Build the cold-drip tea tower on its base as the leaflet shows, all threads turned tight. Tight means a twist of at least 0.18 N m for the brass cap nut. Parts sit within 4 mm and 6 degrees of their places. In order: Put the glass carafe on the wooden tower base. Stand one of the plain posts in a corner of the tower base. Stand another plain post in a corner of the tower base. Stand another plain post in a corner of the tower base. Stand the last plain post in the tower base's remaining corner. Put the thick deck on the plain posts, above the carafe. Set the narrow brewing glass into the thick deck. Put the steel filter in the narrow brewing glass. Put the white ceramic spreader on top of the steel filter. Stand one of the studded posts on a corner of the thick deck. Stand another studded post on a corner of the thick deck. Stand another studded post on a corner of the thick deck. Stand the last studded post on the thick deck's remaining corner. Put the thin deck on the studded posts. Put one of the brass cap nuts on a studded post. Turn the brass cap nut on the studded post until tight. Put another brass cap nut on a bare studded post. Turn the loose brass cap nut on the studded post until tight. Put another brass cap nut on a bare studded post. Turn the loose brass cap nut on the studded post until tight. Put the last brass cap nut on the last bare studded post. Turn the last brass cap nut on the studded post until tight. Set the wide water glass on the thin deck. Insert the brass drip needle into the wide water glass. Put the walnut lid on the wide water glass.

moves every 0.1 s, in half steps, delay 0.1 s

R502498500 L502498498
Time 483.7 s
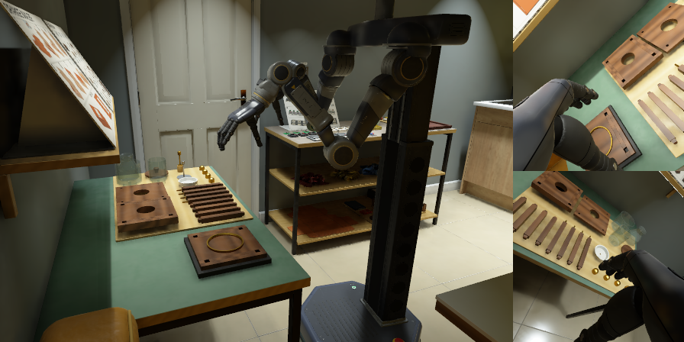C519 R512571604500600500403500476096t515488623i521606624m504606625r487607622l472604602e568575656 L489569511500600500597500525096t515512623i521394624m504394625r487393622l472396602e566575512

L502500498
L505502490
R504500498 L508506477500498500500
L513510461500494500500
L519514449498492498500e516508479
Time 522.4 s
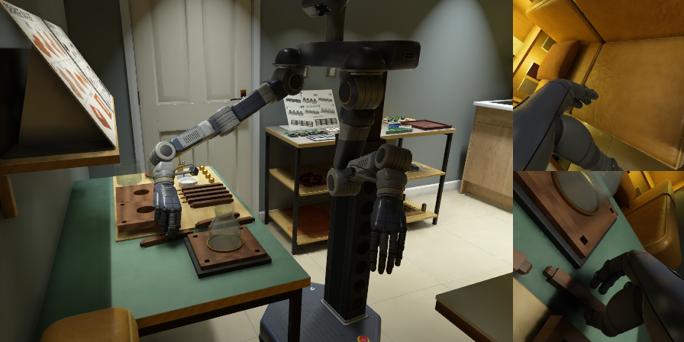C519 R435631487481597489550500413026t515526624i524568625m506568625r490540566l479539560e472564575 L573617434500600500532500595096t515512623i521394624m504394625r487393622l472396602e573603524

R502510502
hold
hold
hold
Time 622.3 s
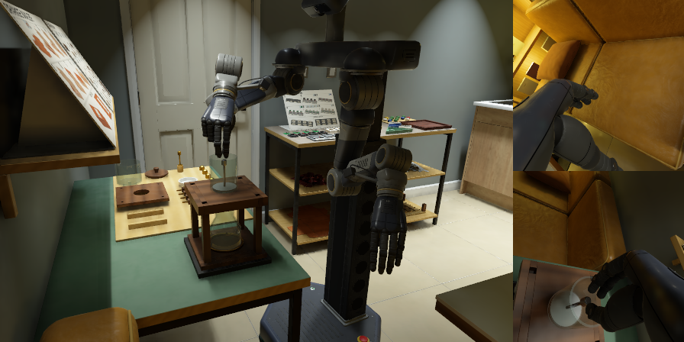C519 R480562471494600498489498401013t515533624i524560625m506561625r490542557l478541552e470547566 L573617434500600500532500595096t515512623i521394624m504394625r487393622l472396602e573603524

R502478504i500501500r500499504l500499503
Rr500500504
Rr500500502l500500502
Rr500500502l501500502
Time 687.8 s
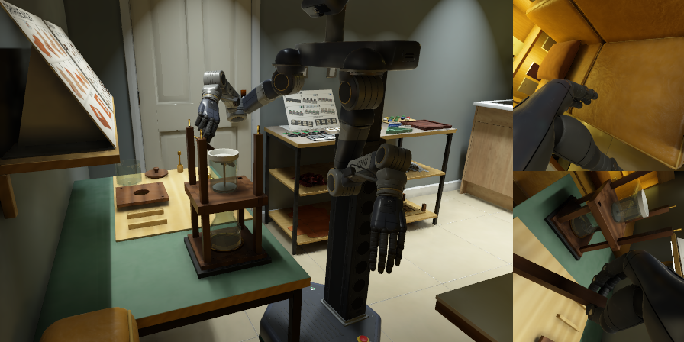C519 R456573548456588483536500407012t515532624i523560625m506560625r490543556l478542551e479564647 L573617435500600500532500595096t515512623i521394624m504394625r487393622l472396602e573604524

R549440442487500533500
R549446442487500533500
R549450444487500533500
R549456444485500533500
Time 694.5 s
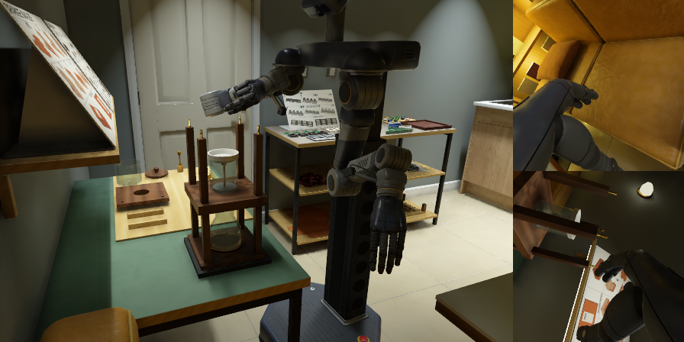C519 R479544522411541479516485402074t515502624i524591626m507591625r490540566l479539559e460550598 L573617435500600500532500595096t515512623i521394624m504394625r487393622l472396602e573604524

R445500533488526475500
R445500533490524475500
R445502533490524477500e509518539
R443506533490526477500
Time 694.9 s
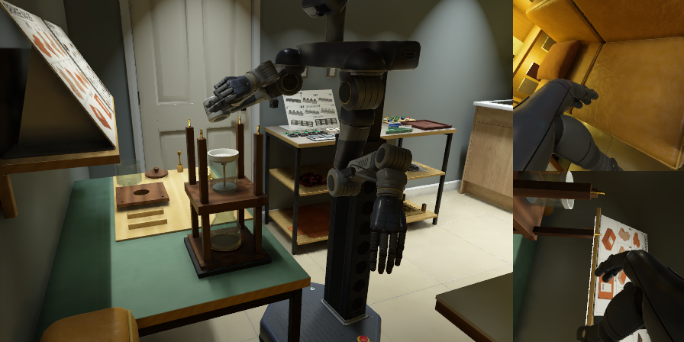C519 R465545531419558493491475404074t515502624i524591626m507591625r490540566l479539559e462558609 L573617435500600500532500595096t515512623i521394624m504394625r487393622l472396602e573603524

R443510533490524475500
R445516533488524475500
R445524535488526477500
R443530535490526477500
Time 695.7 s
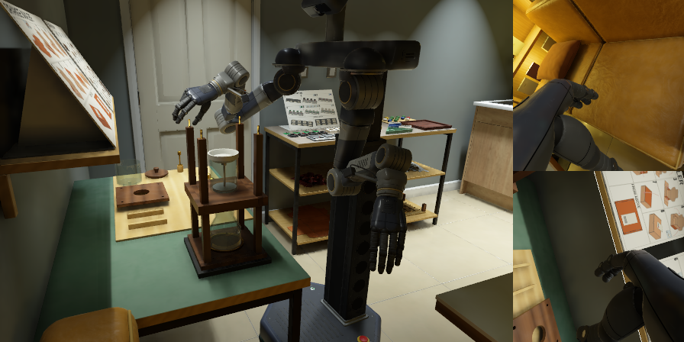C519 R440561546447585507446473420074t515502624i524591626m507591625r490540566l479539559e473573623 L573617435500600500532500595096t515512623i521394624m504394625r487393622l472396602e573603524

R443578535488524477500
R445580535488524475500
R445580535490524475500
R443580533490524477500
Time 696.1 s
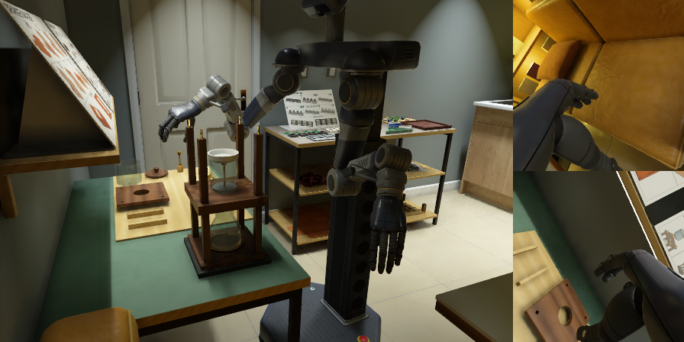C519 R429577553464593508429478433074t515502624i524591626m507591625r490540566l479539559e480581626 L573617435500600500532500595096t515512623i521394624m504394625r487393622l472396602e573604524

R443580533490524477500e524520504
R443580535490524477500e516512503
R442580537490524477500e512510499
R443580535488524477500e505506494
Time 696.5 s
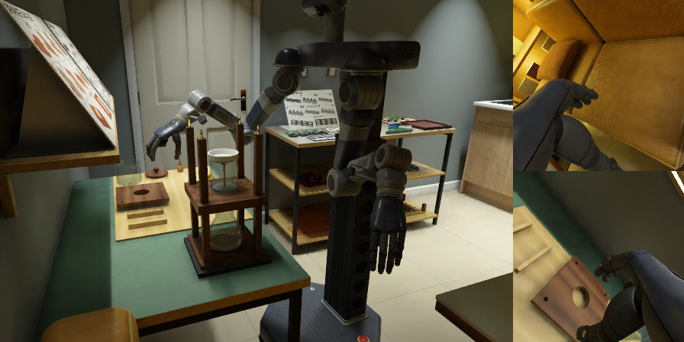C519 R416595560483598506415488448074t515502624i524591626m507591625r490540566l479539559e486585627 L573617435500600500532500595096t515512623i521394624m504394625r487393622l472396602e573604524

R451580532490522479500e503504494
R462576525493518483500
R476564516495512490500
R489550507
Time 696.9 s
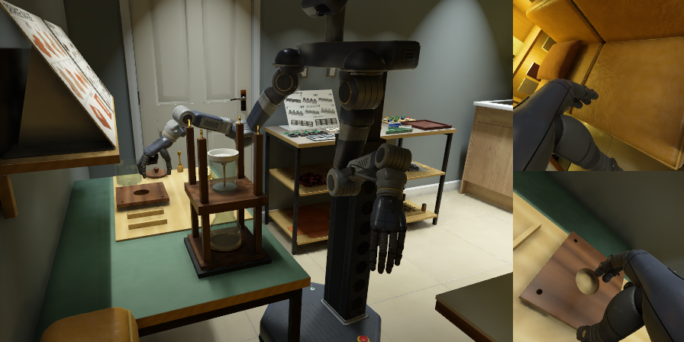C519 R406614567500600500407500463074t515502624i524591626m507591625r490540566l479539559e487587626 L573617435500600500532500595096t515512623i521394624m504394625r487393622l472396602e573604524

R498530502
R502510500
hold
hold
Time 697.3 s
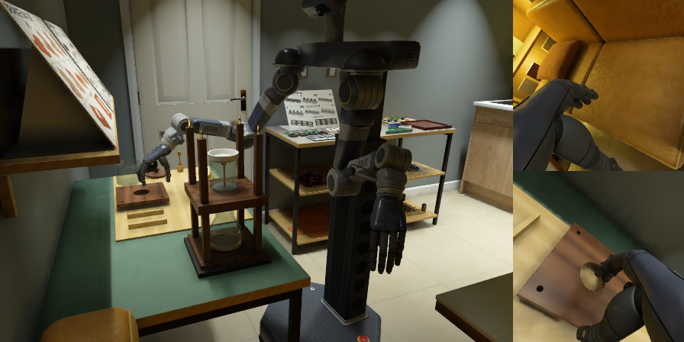C519 R406619567500600500407500463074t515502624i524591626m507591625r490540566l479539559e488588625 L573617435500600500532500595096t515512623i521394624m504394625r487393622l472396602e573604524

hold
hold
hold
R502498498
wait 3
R504510502
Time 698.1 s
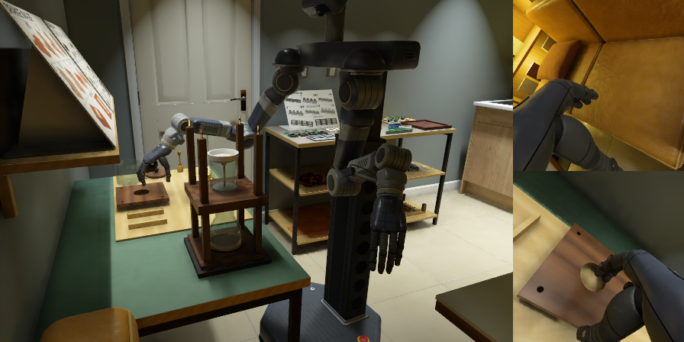C519 R406619567500600500407500463074t515502624i524591626m507591625r490540566l479539559e488588625 L573617435500600500532500595096t515512623i521394624m504394625r487393622l472396602e573604524

R504522502
R502524502
R502522500
R504522500
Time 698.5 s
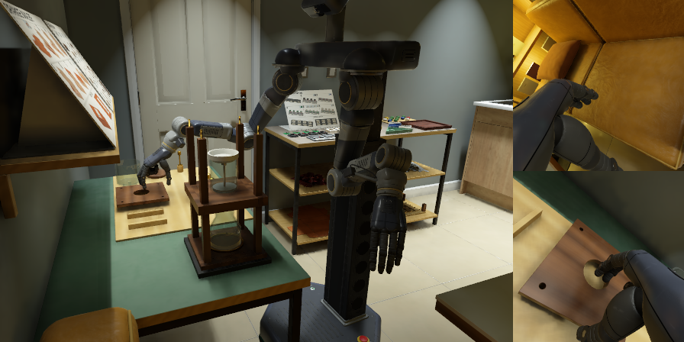C519 R406622567500600500407500463074t515502624i524591626m507591625r490540566l479539559e490589625 L573617435500600500532500595096t515512623i521394624m504394625r487393622l472396602e573604524

R504520500
R502518502
R502516500
R502510500
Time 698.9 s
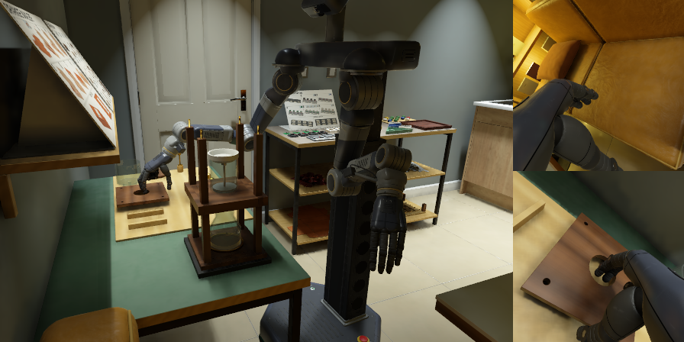C519 R406627567500600500407500463074t515502624i524591626m507591625r490540566l479539559e491591624 L573617435500600500532500595096t515512623i521394624m504394625r487393622l472396602e573604524

hold
hold
hold
Rt500505500i500497500m500495500
hold
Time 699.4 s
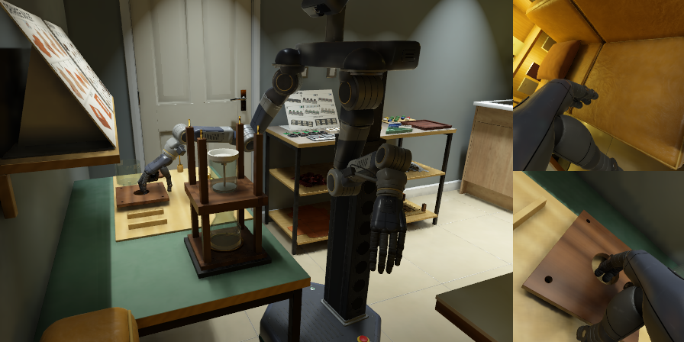C519 R406629567500600500407500463074t515502624i524591626m507591625r490540566l479539559e492591624 L573617435500600500532500595096t515512623i521394624m504394625r487393622l472396602e573604524

Rt500505500m500495500
Rt500505500i500497500m500495500
Rm500495500
Rt500499500i500497500m500495500
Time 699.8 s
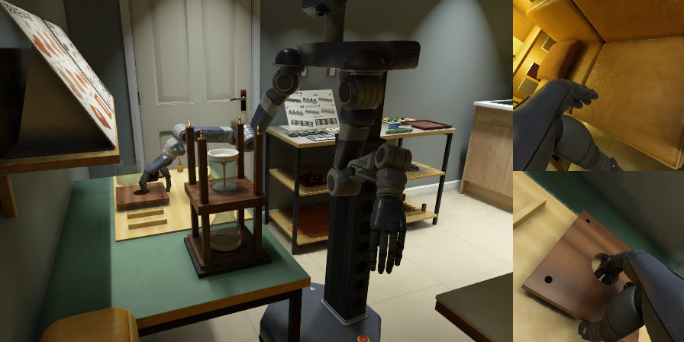C519 R406629567500600500407500463062t515508624i523587626m507584626r490540566l479539559e492591624 L573617435500600500532500595096t515512623i521394624m504394625r487393622l472396602e573604524

Rt500499500i500497500m500499500
Ri500497500
Ri500497500
Ri500496500
hold
Rt500504500i500499499m500498499
Rt501513499i500495499m500494498r500500498l500501499
Rt501522498i499491499m499490498r500500497l500500497
Rt501524497i499489499m499489498
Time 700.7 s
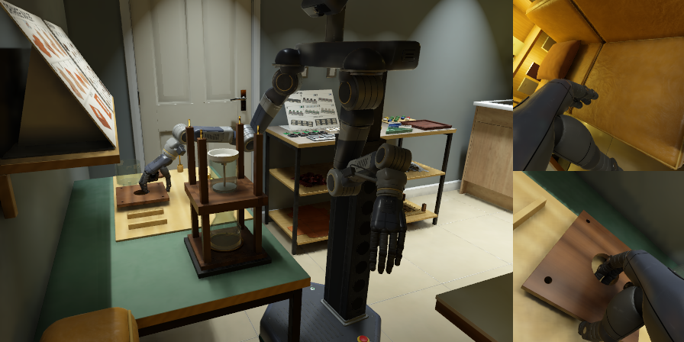C519 R406629567500600500407500463058t515509624i524582625m507582625r490540565l479539558e492591624 L573617435500600500532500595096t515512623i521394624m504394625r487393622l472396602e573604524

Rt501525497i499487499m499487498r500500497l501500497
Rr500500497
Rr500500497l501501498
Rr500500497l500500498
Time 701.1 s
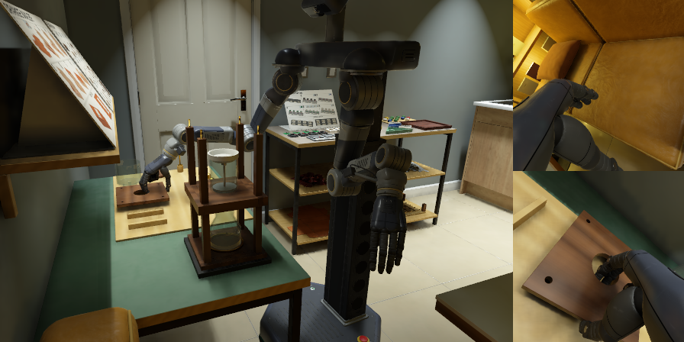C519 R406629567500600500407500463056t515510624i523581625m506581625r490540561l479539555e492591624 L573617435500600500532500595096t515512623i521394624m504394625r487393622l472396602e573604524

R502496500 L502496500
R502486500r500501497l500501498e494482503 L502488500e500488500
R502472500e494468503 L502474500e500472502
R500458502e496460500 L502462500e500462502
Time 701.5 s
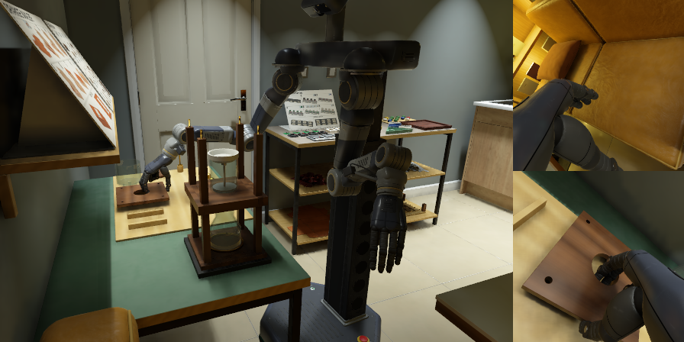C519 R406628567500600500407500463056t515510624i523581625m506581625r491540558l479540553e492590624 L573615435500600500532500595096t515512623i521394624m504394625r487393622l472396602e573603523

R502450502500500500500r499501499l500501499e496458500 L502454502e502460498
R502444500e494456499 L502448500e503460492
R502448500e496458500 L502452500e503460494
R502456500r500501499e498460500 L504460500e500460500
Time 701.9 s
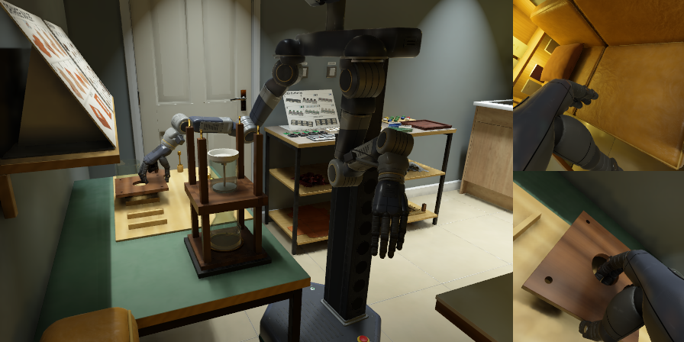C519 R406617567500600500407500463056t515510624i523581625m506581625r490541557l479541551e491580625 L573605435500600500532500595096t515512623i521394624m504394625r487393622l472396602e573594523

R502458500e500460500 L502462500e500460502
R502456500e500460500 L502460502e500460500
R502456500e500460500 L502460502e500460500
R502458502e500460500 L502460500e500460500
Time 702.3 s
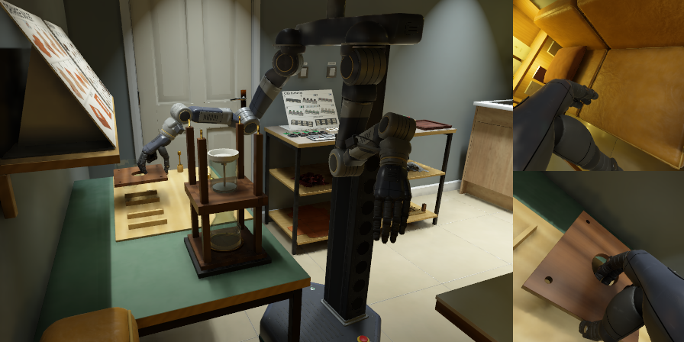C519 R406608567500600500407500463056t515510624i523581625m506581625r490542556l479541551e491571625 L573596435500600500532500595096t515512623i521394624m504394625r487393622l472396602e573585522

R502460502e500460500 L502462500e500460502
R502458500e500460500 L504462500e500460500
R502458500e500460498 L504462500e500460502
R502456500e500460498 L502458500e500458500
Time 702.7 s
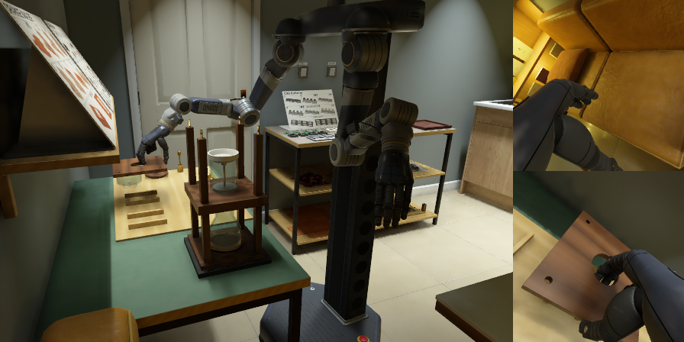C519 R406599567500600500407500463056t515509624i523581625m506581625r490542556l479541551e491563625 L573587435500600500532500595096t515512623i521394624m504394625r487393622l472396602e573576523

R502460500e500460500 L502462500e500458502
R502468500e502462500 L502472500e497458508
R502482502e502476500 L502484502e497472508
hold
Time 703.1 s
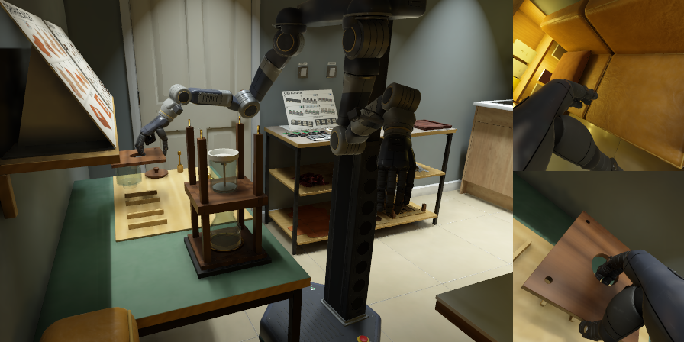C519 R406591567500600500407500463056t515510624i523581625m506581625r490542556l479541551e491554624 L573580435500600500532500595096t515512623i521394624m504394625r487393622l472396602e573567523

R502498500
hold
hold
hold
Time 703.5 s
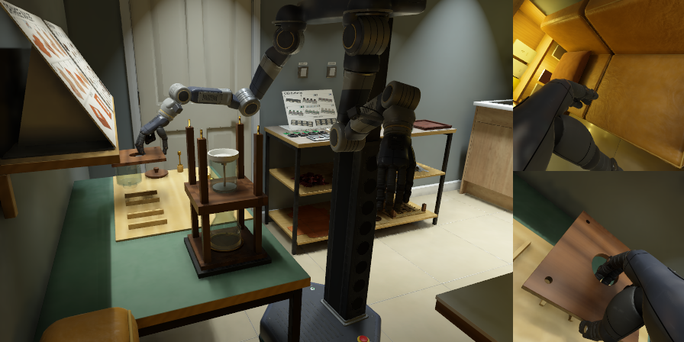C519 R406591567500600500407501463056t515510624i523581625m506581625r490542556l479541551e491553624 L573579435500600500532500595096t515512623i521394624m504394625r487393622l472396602e573566524

B503503503
B510513510
B520525519
B527534527
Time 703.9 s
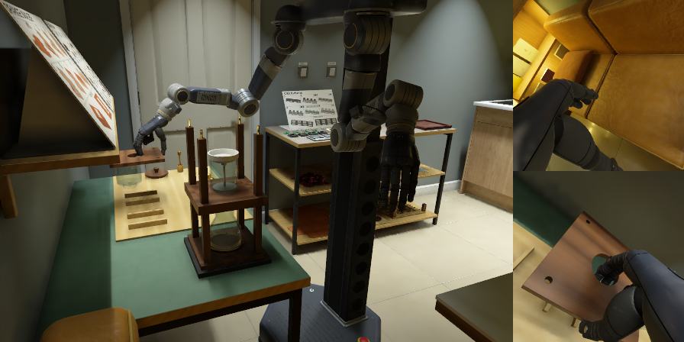C519 R405591561500600499408500462056t515509624i523581625m506581625r490542556l479541551e490553620 L575578432500600499530501595096t515512623i521394624m504394625r487393622l472396602e573566521

B530538530
B529537529
B523529523
B514517513
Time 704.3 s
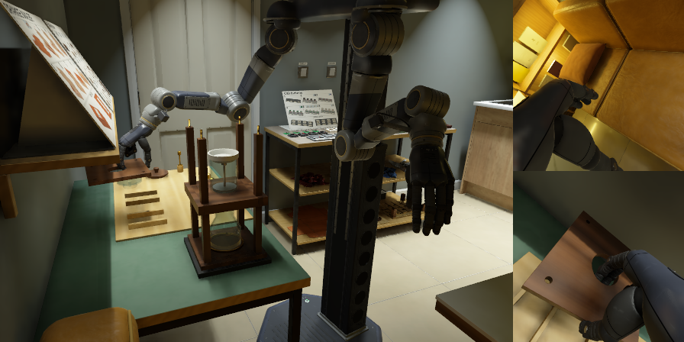C519 R402591519501600501412501453056t515510624i523581625m506581625r490542556l479541551e480553588 L583580407500600501521499598096t515512623i521394624m504394625r487393622l472396602e573566498

hold
hold
hold
hold
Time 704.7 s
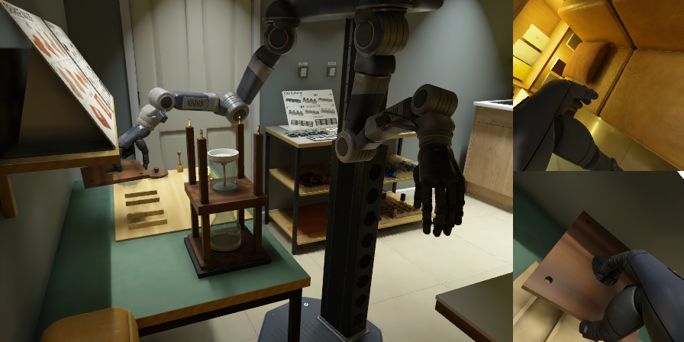C519 R402591521500600500412500453056t515510624i523581625m506581625r490542556l479541551e480553587 L584578410500600499520501598096t515512623i521394624m504394625r487393622l472396602e572566497

R501498488500500502500
hold
hold
R504496504
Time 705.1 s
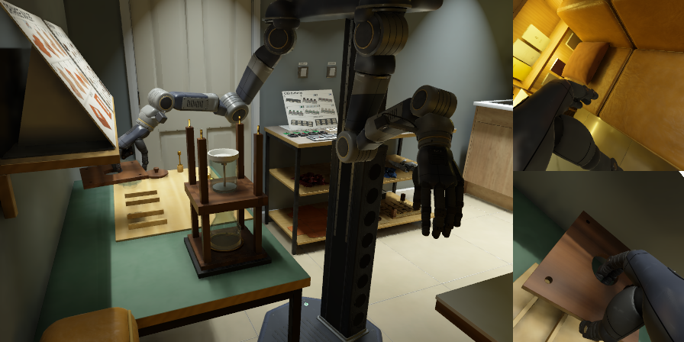C519 R402591518500600500412500453056t515510624i523581625m506581625r490542556l479541551e480553586 L583579407500600500521500598096t515512623i521394624m504394625r487393622l472396602e573566496

hold
hold
R502478500
R506458499
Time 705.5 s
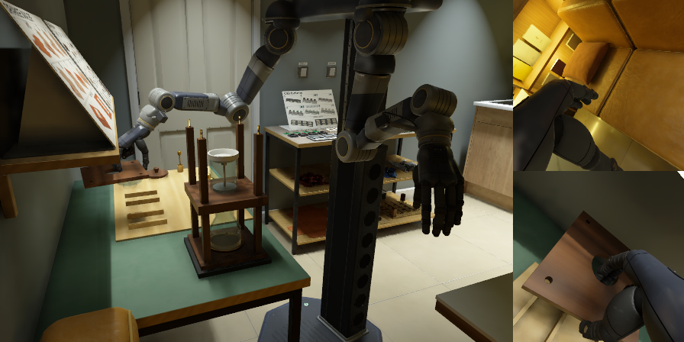C519 R402591519500600500412500453056t515510624i523581625m506581625r490542556l479541551e480553586 L584579408500600500521500598096t515512623i521394624m504394625r487393622l472396602e573566496

R518442500
R536434505500502502500
R560434507
R580438507500504500500
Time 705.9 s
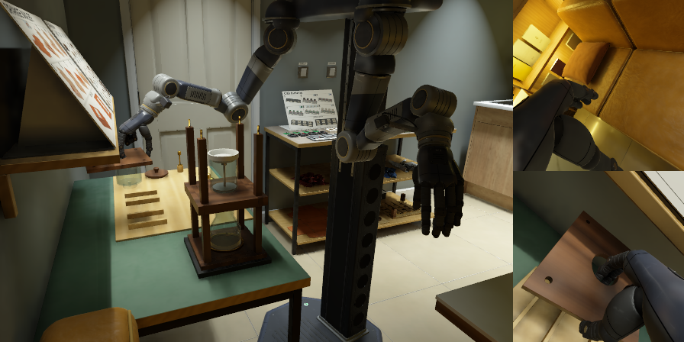C519 R407578519499600500412499453056t515510624i523581625m506581625r490542556l479541551e480553587 L584579408500600500521500598096t515512623i521394624m504394625r487393622l472396602e573566496

R590442508e523512508
R592442508500504500500e520510506
R592444508500504500500e516510499
R592444508500504498500e510508495
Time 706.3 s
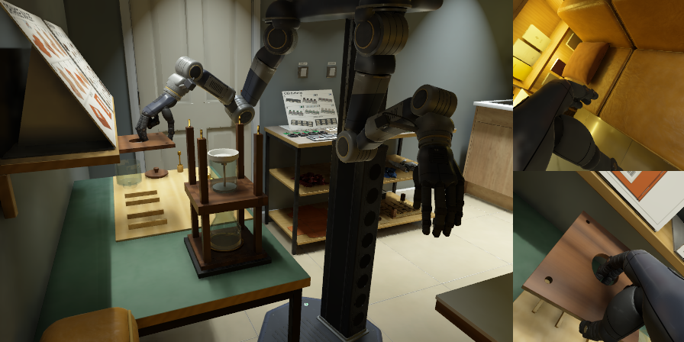C519 R426565521499600499410499456056t515510624i523581625m506581625r490542556l479541551e485556589 L584579408500600500521500598096t515512623i521394624m504394625r487393622l472396602e573566496

R592444508500504498500e503502492
R592444508500504500500e493498489
R592442508500504500500e481492484
R588444508500504498500e465482483
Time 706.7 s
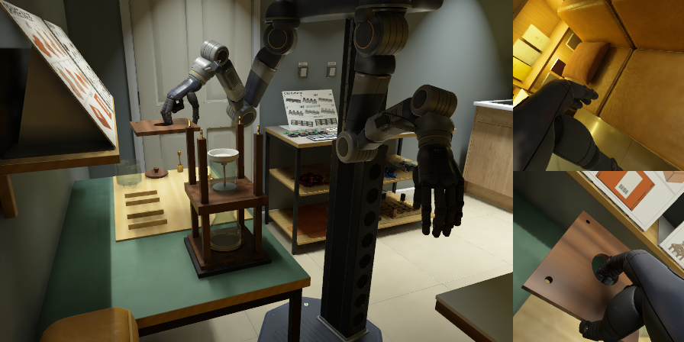C519 R448552523499600499409498460056t515510624i523581625m506581625r490542556l479541551e486557587 L584579408500600500521500598096t515512623i521394624m504394625r487393622l472396602e573566496

R570456504e440460503
R550466500500500500500e404418540
R542474504500502500500e397392551
R540478506e413388534
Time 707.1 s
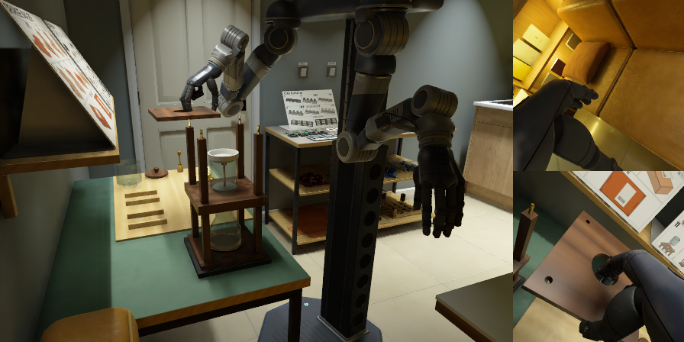C519 R460544523498600499408498460056t515510624i523581625m506581625r490542556l479541551e474548590 L584579408500600500521500598096t515512623i521394624m504394625r487393622l472396602e573566496

R549474496502502498500e411376502
R562468479e407350462
R570466462500502500500e419340422
R566472440500504500500e446362383
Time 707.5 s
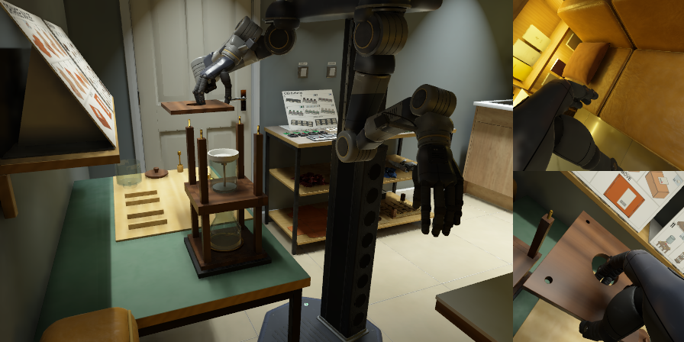C519 R473538519499600500407499462056t515510624i523581625m506581625r490542556l479541551e450511585 L584579408500600500521500598096t515512623i521394624m504394625r487393622l472396602e573566496

R559480419e474388365
R552488408e497402371
R545492404e514404389
R541494405e529412398
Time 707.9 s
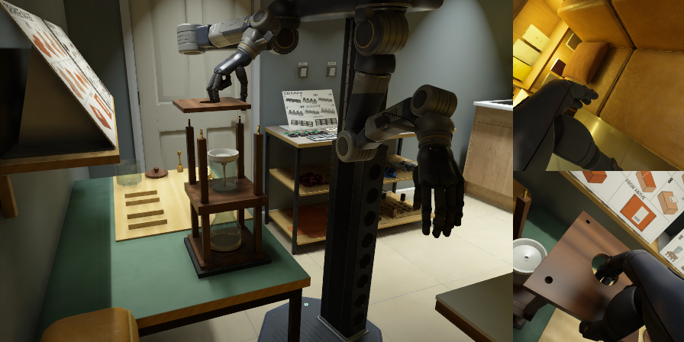C519 R483535502499600500407499463056t515509624i523581625m506581625r490542556l479541551e447493563 L584579408500600500521500598096t515512623i521394624m504394625r487393622l472396602e573566496

R540494407e540418407
R538496411e541438419
R533500423e538474431
R523510448e524504452
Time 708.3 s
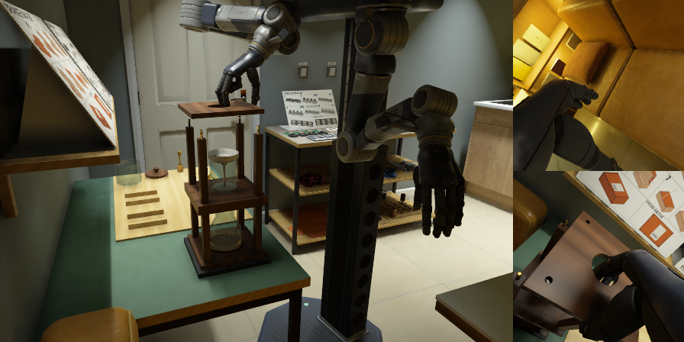C519 R491535482499600500407499463056t515510624i523581625m506581625r490542556l479541551e455476542 L584579408500600500521500598096t515512623i521394624m504394625r487393622l472396602e573566496

R512520475e512514473
R503514494e503508492
R500502502e500504498
Re498500502
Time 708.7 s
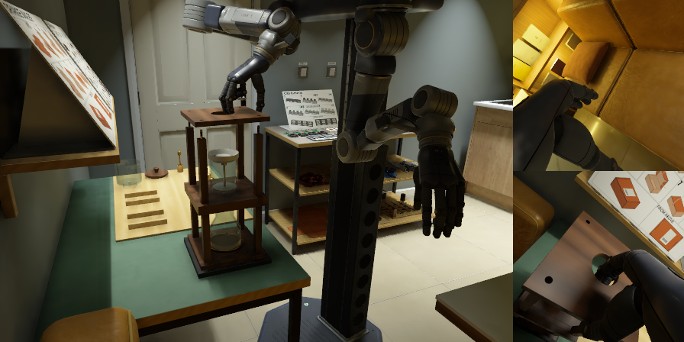C519 R493538476499600500407499463056t515510624i523581625m506581625r490542556l479541551e459477534 L584579408500600500521500598096t515512623i521394624m504394625r487393622l472396602e573566496

hold
hold
R500506502
R498516504500500504500t500525496r500501500
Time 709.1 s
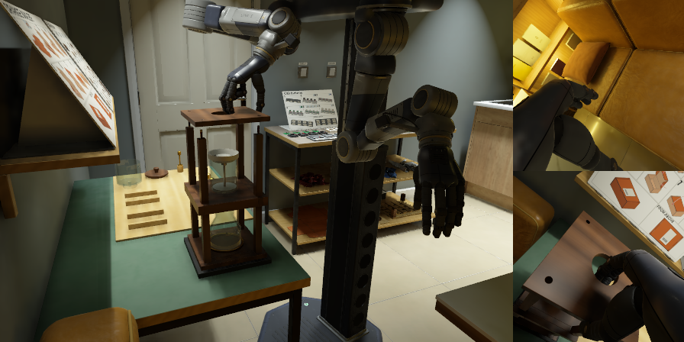C519 R493538476499600500407499463056t515510624i523581625m506581625r490542556l479541551e459477534 L584579408500600500521500598096t515512623i521394624m504394625r487393622l472396602e573566496

R500516504
R502510502
R502510502
R502510504
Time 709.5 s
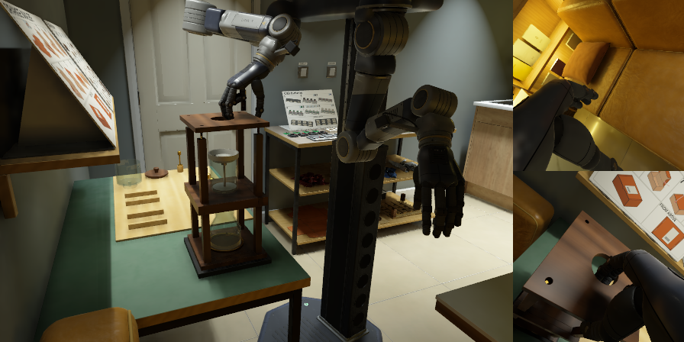C519 R493543476498600500407498463056t513510624i523581625m506581626r490543556l479541551e459480533 L584579408500600500521500598096t515512623i521394624m504394625r487393622l472396602e573566496

R500508504
R500508502
R500510502
R502510504t502524497i500488499m500487497
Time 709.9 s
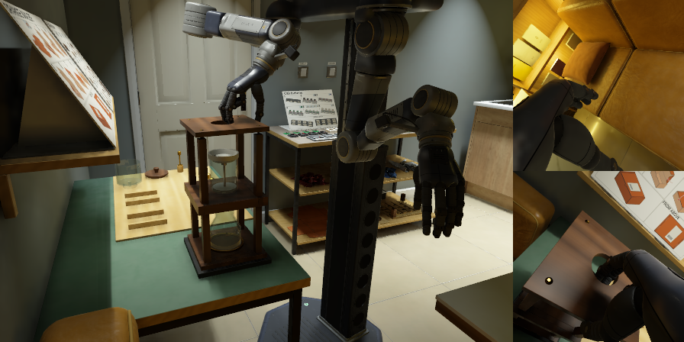C519 R493545476498600500407498463056t513510624i523581625m506581626r490543556l479541551e459481533 L584579408500600500521500598096t515512623i521394624m504394625r487393622l472396602e573566496

R502508504
R502508502e498500500
Re500496500
hold
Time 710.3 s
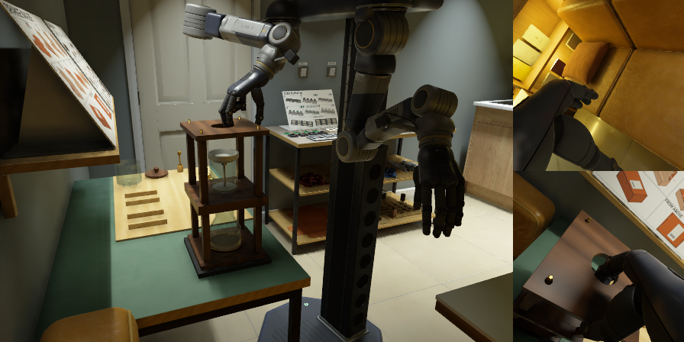C519 R493547476498600500407498463056t514510624i524581626m507581625r490543556l479541551e459482533 L584579408500600500521500598096t515512623i521394624m504394625r487393622l472396602e573566496

Rt503525497
hold
R500504504t502519498i500491499m499490498
R502504504t500506500i500497500m500497500
Rt500499500i500501500m500501500
Rt500498500i500502500m500502500
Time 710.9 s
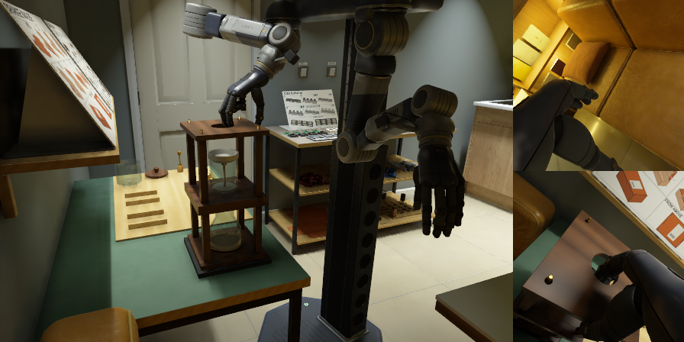C519 R493547476498600500407498463057t514509624i524581626m507581626r490543556l479541551e459481533 L584579408500600500521500598096t515512623i521394624m504394625r487393622l472396602e573566496

Rt500497500i500503500m500503500
Rt500496500i500504500m500504500
Rt500494500i500508500m500508500r500499502l500500503
Rt501497500i500506500r500498506l500499503
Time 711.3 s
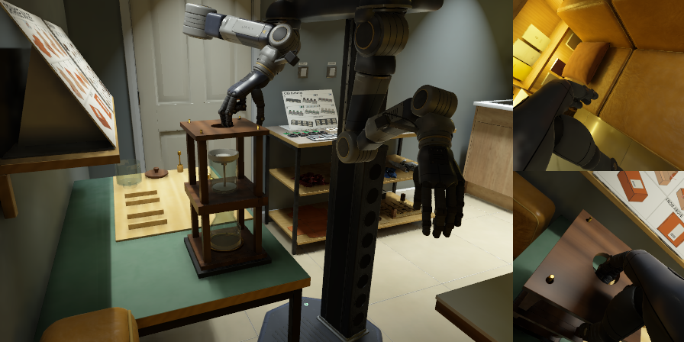C519 R493547476498600500407498463064t514505624i524585626m507585626r490543556l479541551e459482533 L584579408500600500521500598096t515512623i521394624m504394625r487393622l472396602e573566496

Rr500499504l501498506
Rm499501500l500498504
R500496502r500500502l500500503
R500484502l500500502
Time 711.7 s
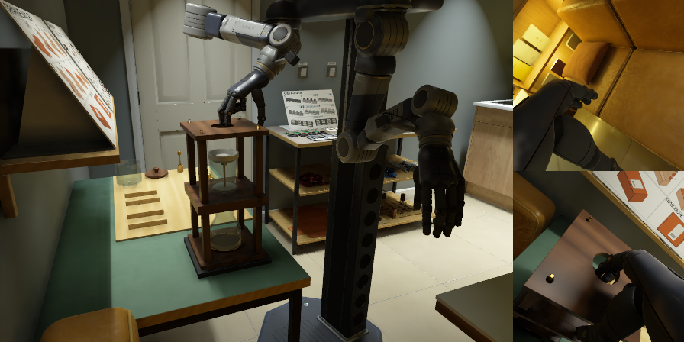C519 R493547476498600500407498463073t515502624i524590626m507591626r490541561l479539557e459482533 L584579408500600500521500598096t515512623i521394624m504394625r487393622l472396602e573566496

R500470502r500500502
R502460504r500500502
R502456504l500500501e499474508
R502460502r500500502
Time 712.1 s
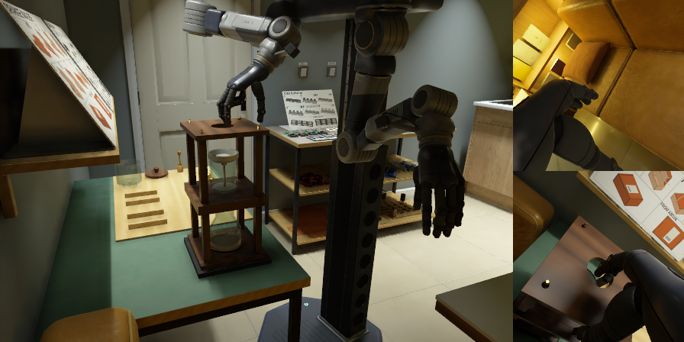C519 R493542476498600500407498463073t515502624i524590626m506591626r490541564l479539559e459479534 L584579408500600500521500598096t515512623i521394624m504394625r487393622l472396602e573566496

R502470502
R502484504r500499501
Rr500499501
hold
